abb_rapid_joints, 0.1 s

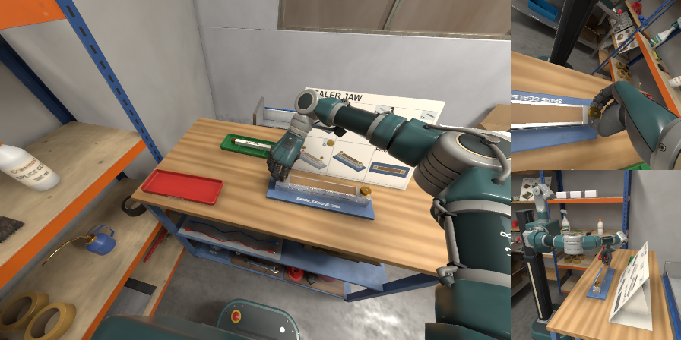R joints 93 22 -99 73 131 -91 -102, 507 -5 85, 1 0 -100, -88 48 -1, 19, tips 13 31 124, 22 64 125, 5 66 125, -13 59 121, -28 61 109. Torso joints 600. Base. Camera 131 12 519, 65 14 -75, 21 -98 0
MoveAbsJ [93.2,21.8,-98.5,73.1,130.5,-90.7,-102.3], vmax, fine, tool0;
g_MoveTo 18.8;
Set_thumb [13.2,31.3,123.5];
Set_index [21.8,63.8,125.1];
Set_middle [4.7,66.5,125.1];
Set_ring [-12.5,59.4,121.2];
Set_little [-27.5,61.0,108.8];
Set_torso [599.9];
Set_base [0.0,0.0,0.0];

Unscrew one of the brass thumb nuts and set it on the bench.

MoveAbsJ [94.4,14.0,-100.3,66.3,128.0,-103.8,-122.1], vmax, fine, tool0;
g_MoveTo 3.4;
Set_thumb [20.3,77.4,96.3];
Set_index [19.8,36.0,112.2];
Set_middle [5.1,48.1,116.8];
Set_torso [596.3];
Set_base [-0.1,0.0,0.0];
